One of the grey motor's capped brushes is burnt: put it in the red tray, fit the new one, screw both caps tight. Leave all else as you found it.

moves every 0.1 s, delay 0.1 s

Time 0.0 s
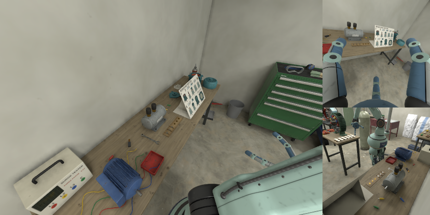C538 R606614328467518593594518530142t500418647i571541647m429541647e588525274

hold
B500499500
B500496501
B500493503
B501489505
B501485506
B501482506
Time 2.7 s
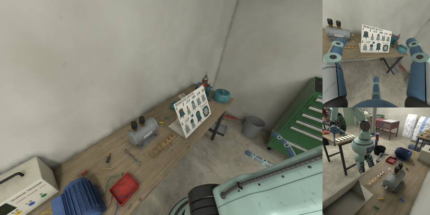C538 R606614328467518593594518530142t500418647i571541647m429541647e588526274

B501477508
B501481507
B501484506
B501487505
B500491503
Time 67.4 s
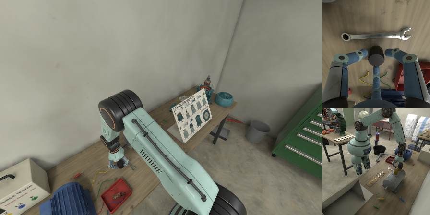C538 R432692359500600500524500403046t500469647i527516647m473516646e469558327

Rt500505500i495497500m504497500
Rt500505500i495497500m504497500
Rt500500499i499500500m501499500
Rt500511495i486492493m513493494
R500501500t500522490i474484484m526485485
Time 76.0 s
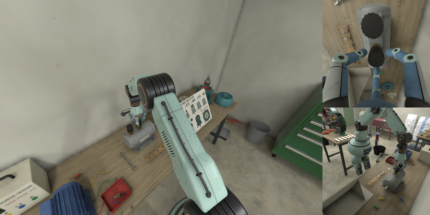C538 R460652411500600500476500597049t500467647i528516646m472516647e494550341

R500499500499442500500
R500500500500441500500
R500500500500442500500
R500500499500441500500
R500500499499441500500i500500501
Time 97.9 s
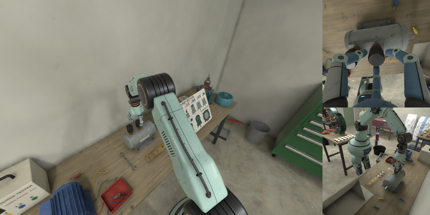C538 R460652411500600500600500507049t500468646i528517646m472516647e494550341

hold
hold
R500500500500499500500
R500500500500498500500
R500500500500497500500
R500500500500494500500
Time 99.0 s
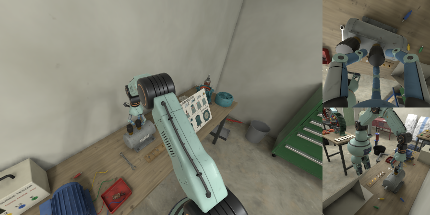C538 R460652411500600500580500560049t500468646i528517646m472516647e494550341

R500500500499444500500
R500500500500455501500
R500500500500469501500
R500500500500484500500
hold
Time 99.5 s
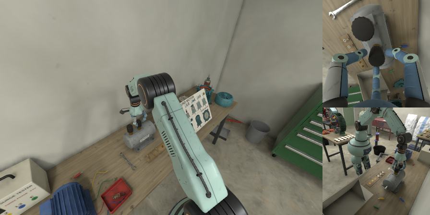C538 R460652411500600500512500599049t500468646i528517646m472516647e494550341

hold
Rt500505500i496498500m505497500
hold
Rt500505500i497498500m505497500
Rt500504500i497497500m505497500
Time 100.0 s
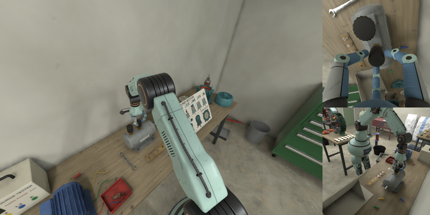C538 R460652411500600500510500599041t500472646i525515646m476514647e494550341

Rt500504500i497497500m501500499
Rt500505500i496498500m500500499
Rt500505498i494497498m509495497
Rt500515493i481489490m522487489
Rt500520490i475485485m528484484
R500500500500506500500t500519491i476486486m526485485
R500500500500513500500i476487487
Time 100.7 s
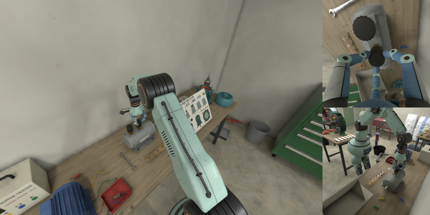C538 R460652411500600500511500599034t500476646i523512646m478513646e494550341

R500500500500518500500t500520491i474487486m527484485
R499499500500519500500t500522489i469487483m528481482
R499499501500513500500t500525486i465487479m529477479
Rt500526485i461489477m528475478
Rm527474478
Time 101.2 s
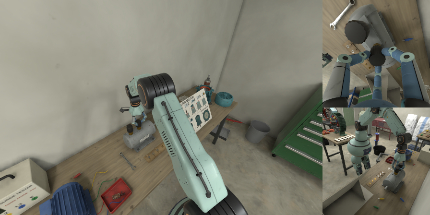C538 R460652411500600500536500593034t500476646i526508646m483516645e494550341

Rt500526486i460491477m526473478
R498499501500502500500
R498499501500509500500i460493477m526472478
R499499501500516500500
R499499501500513500500i460494477m526470477
R500499500
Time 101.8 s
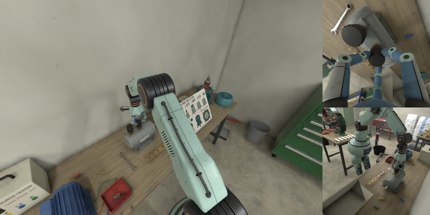C538 R460652411500600500548500588033t500477646i524507645m483518646e494550341

Ri461496479m525467477
Rt501526486m524466477
Ri460497478m524465476
hold
Rt501526486i461497479m523464476
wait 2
R501491500t501514494i480494491m517480489
R501482499501502500500t500501500i500499500m501500500
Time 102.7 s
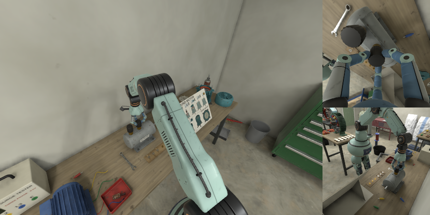C538 R460652411500600500549500587033t500476646i523510645m482517646e494550341

R502466496502502501500t500498500i502501500m498501500
R505453491505502503500t500497499i504501499m497502499
R510463482510501506500t500488500i511507500m488506500
R514474475516500509500t500478501i518513501m478508500
R516476472519500510500t500481501
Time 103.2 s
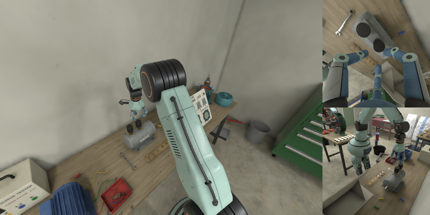C538 R462635406493599512550493586049t500468646i530514645m475520646e500536331

R515476473518500510500m487503500
R511481479512500507500i504504500
R507487487505500503500t500498500
R503494495
Rm499500500
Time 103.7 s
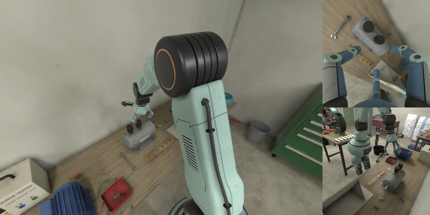C538 R468624395481592535552480583080t500452647i542524646m459525646e511518310

hold
hold
hold
hold
hold
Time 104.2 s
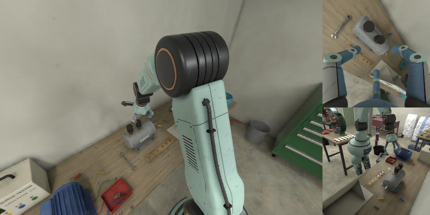C538 R468624395481592534552480583081t500451647i542524646m458525646e511517309

R499500500
hold
hold
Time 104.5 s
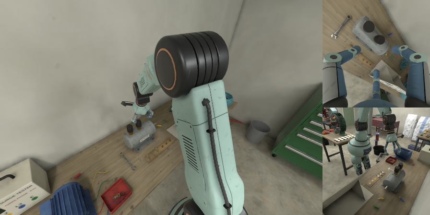C538 R468624395481592534552480583081t500451647i542524646m458525646e511517310

hold
hold
hold
hold
hold
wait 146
done
